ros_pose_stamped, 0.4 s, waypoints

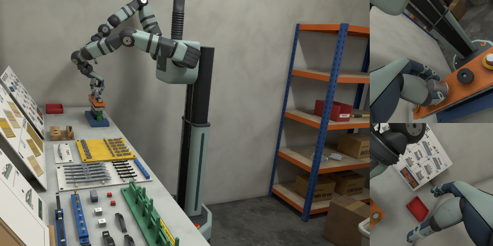R 494 -199 298, 0 0 -100, 99 10 0, 81, tips 13 -11 103, 20 89 104, 5 90 105, -9 34 56. L 460 -58 155, 1 0 -100, 97 24 1, 21, tips 13 -18 105, 20 -52 106, 5 -53 106, -9 -34 55. Base. Camera 734 1626 470, -41 -87 -26, -91 41 8
right_pose: {position: {x: 0.4936, y: -0.1990, z: 0.2976}, orientation: {x: 0.670, y: 0.742, z: 0.001, w: 0.002}}
right_gripper: {position: 0.0806}
right_thumb: {thumb_x: 0.0126, thumb_y: -0.0106, thumb_z: 0.1032}
right_index: {index_x: 0.0197, index_y: 0.0889, index_z: 0.1043}
right_middle: {middle_x: 0.0055, middle_y: 0.0896, middle_z: 0.1053}
right_ring: {ring_x: -0.0085, ring_y: 0.0339, ring_z: 0.0555}
left_pose: {position: {x: 0.4602, y: -0.0580, z: 0.1552}, orientation: {x: 0.615, y: 0.788, z: 0.001, w: 0.004}}
left_gripper: {position: 0.0211}
left_thumb: {thumb_x: 0.0129, thumb_y: -0.0184, thumb_z: 0.1050}
left_index: {index_x: 0.0203, index_y: -0.0516, index_z: 0.1056}
left_middle: {middle_x: 0.0053, middle_y: -0.0526, middle_z: 0.1059}
left_ring: {ring_x: -0.0086, ring_y: -0.0339, ring_z: 0.0552}
base: {forward: 0.0000, left: 0.0000, turn_left: 0.000}

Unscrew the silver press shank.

right_pose: {position: {x: 0.4942, y: -0.1991, z: 0.2974}, orientation: {x: 0.670, y: 0.742, z: 0.000, w: 0.002}}
right_thumb: {thumb_x: 0.0125, thumb_y: -0.0103, thumb_z: 0.1033}
right_index: {index_x: 0.0192, index_y: 0.0890, index_z: 0.1043}
right_ring: {ring_x: -0.0085, ring_y: 0.0339, ring_z: 0.0554}
left_pose: {position: {x: 0.4604, y: -0.0578, z: 0.1544}, orientation: {x: 0.598, y: 0.802, z: 0.001, w: 0.003}}
left_gripper: {position: 0.0041}
left_thumb: {thumb_x: 0.0130, thumb_y: -0.0313, thumb_z: 0.1020}
left_index: {index_x: 0.0196, index_y: -0.0467, index_z: 0.1041}
left_middle: {middle_x: 0.0053, middle_y: -0.0470, middle_z: 0.1038}
left_ring: {ring_x: -0.0086, ring_y: -0.0339, ring_z: 0.0532}
base: {forward: -0.0001, left: 0.0000, turn_left: 0.000}
